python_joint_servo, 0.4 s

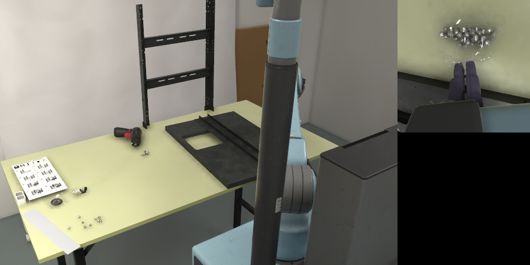R joints 39 64 -8 59 -1 44 21, 601 -500 786, 23 -23 -95, -96 -18 -20, 4. Torso joints 458. Base. Camera -531 645 1539, 76 -48 -44, -54 -84 0
arm.servo_j([0.681, 1.121, -0.142, 1.036, -0.016, 0.771, 0.366])
arm.gripper.move(0.004)
torso.move(0.458)
base.move(0.000, 0.000, 0.000)

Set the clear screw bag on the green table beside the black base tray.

arm.gripper.move(0.034)
